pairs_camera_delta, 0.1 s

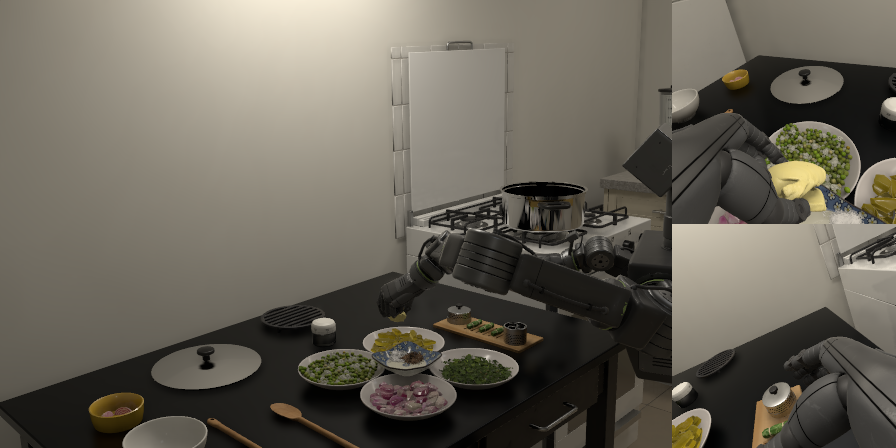R 470 131 1871, -85 50 -17, -31 -20 93, 81, tips 13 -10 103, 18 89 104, 3 90 105, -11 90 102, -24 88 86. L 127 191 1592, 0 75 66, 99 -10 12, 18, tips 12 -18 105, 12 -60 105, 5 -36 60, -8 -34 54, -18 -33 48. Base. Camera 728, -4 -97 -23

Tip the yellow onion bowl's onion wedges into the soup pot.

R: position x=+0 y=+0 z=+0 rotation rx=+0.0 ry=+0.0 rz=-0.1 | L: position x=-13 y=-72 z=-20 rotation rx=+5.3 ry=-1.9 rz=-1.5 grip=-15 thumb thumb_x=+0 thumb_y=-2 thumb_z=-1 index index_x=+0 index_y=+2 index_z=+0 middle middle_x=+0 middle_y=+0 middle_z=+0 ring ring_x=+0 ring_y=+0 ring_z=+0 little little_x=+0 little_y=+0 little_z=+0 | base forward=+0 left=+0 turn_left=+0.0
